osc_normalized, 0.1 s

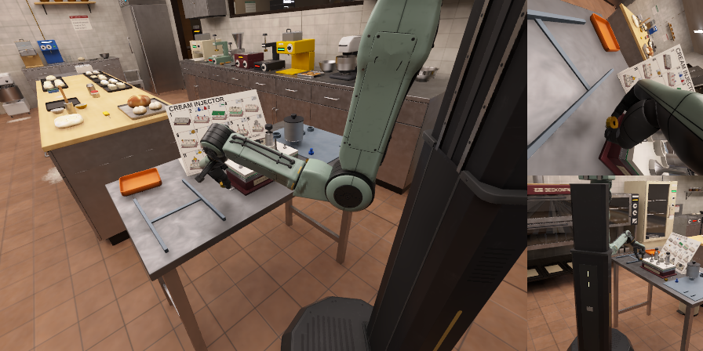R 491 -218 63, -23 -30 -93, 80 -60 0, 11, tips 20 35 148, 21 76 151, 8 54 77, -13 51 68. Base. Camera 211 472 535, 16 -83 -53, -99 -15 -6

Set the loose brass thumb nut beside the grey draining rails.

[-0.003, -0.002, -0.057, 0.000, 0.000, 0.000, 1.00, 0.000, 0.000, 0.000, 0.000, 0.000, 0.000, 0.000, 0.000, 0.000, 0.000, 0.000, 0.000, 0.000, 0.000, 0.000]
